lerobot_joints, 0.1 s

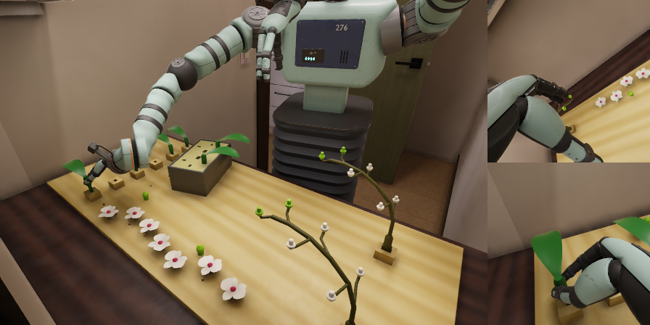R joints 61 43 -81 42 66 -101 -140, 571 -537 76, 55 -59 -59, -76 -65 -5, 3, tips 13 27 105, 13 49 106, 6 36 58. L joints 112 34 -78 99 108 -103 122, 466 -41 377, 0 0 -100, -100 0 0, 81, tips 13 10 103, 18 -89 104, 3 -89 105. Torso joints 320. Base. Camera 966 129 474, -79 -37 -49, -41 91 -3
{"right_j1.pos": 60.8, "right_j2.pos": 42.7, "right_j3.pos": -81.3, "right_j4.pos": 41.6, "right_j5.pos": 65.6, "right_j6.pos": -101.1, "right_j7.pos": -139.6, "right_grip.pos": 3, "right_thumb_x.pos": 12.7, "right_thumb_y.pos": 27.1, "right_thumb_z.pos": 104.6, "right_index_x.pos": 13.2, "right_index_y.pos": 48.6, "right_index_z.pos": 105.6, "right_middle_x.pos": 5.7, "right_middle_y.pos": 36.4, "right_middle_z.pos": 57.9, "left_j1.pos": 112.5, "left_j2.pos": 34.5, "left_j3.pos": -78.1, "left_j4.pos": 98.7, "left_j5.pos": 107.9, "left_j6.pos": -103.5, "left_j7.pos": 122.0, "left_grip.pos": 100, "left_thumb_x.pos": 12.7, "left_thumb_y.pos": 10.3, "left_thumb_z.pos": 103.3, "left_index_x.pos": 17.8, "left_index_y.pos": -89.0, "left_index_z.pos": 104.3, "left_middle_x.pos": 3.4, "left_middle_y.pos": -89.5, "left_middle_z.pos": 105.3, "t1.pos": 319.7, "forward.pos": 0.0, "left.pos": 0.0, "turn_left.pos": 0.0}

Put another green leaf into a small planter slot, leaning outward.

{"right_j1.pos": 61.4, "right_j2.pos": 45.2, "right_j3.pos": -80.5, "right_j4.pos": 45.8, "right_j5.pos": 66.8, "right_j6.pos": -104.2, "right_j7.pos": -138.3, "right_grip.pos": 0, "right_thumb_x.pos": 13.9, "right_thumb_y.pos": 38.5, "right_thumb_z.pos": 101.5, "right_index_x.pos": 15.1, "right_index_y.pos": 37.3, "right_index_z.pos": 101.4, "right_middle_x.pos": 5.7, "right_middle_y.pos": 36.3, "right_middle_z.pos": 56.2, "left_j1.pos": 112.5, "left_j2.pos": 34.5, "left_j3.pos": -78.1, "left_j4.pos": 98.7, "left_j5.pos": 107.9, "left_j6.pos": -103.5, "left_j7.pos": 122.0, "left_grip.pos": 100, "left_thumb_x.pos": 12.7, "left_thumb_y.pos": 10.3, "left_thumb_z.pos": 103.3, "left_index_x.pos": 17.8, "left_index_y.pos": -89.0, "left_index_z.pos": 104.3, "left_middle_x.pos": 3.4, "left_middle_y.pos": -89.5, "left_middle_z.pos": 105.3, "t1.pos": 319.7, "forward.pos": 0.1, "left.pos": 0.2, "turn_left.pos": 0.0}
